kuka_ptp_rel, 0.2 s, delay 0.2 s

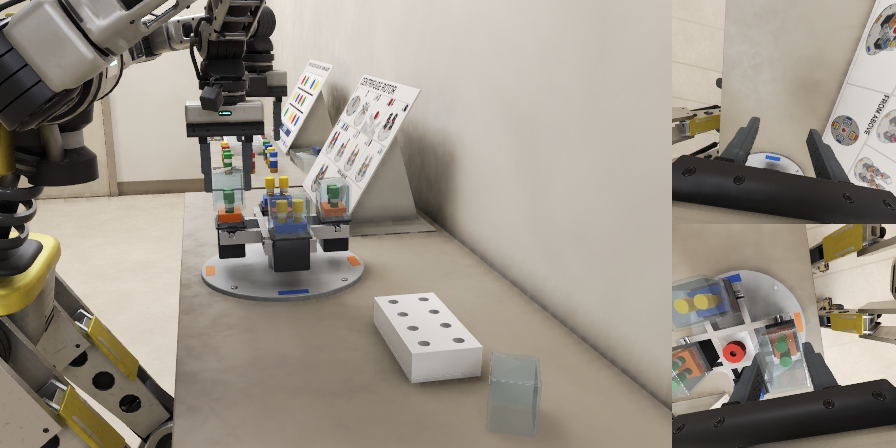R joints 125 2 -110 118 -63 60 13, 258 38 146, 0 -1 -100, -100 0 0, 46. L joints 116 82 -106 125 -81 96 -47, 330 333 172, 0 0 -100, 100 0 0, 60. Torso joints 331. Base. Camera 225 -960 367, 19 94 -28, 98 -20 0

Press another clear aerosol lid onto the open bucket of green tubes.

R: PTP_REL {A1 -0.66, A2 -0.64, A3 -0.94, A4 0.05, A5 -1.14, A6 -0.94, A7 0.67}
R: GRIP(36.1)
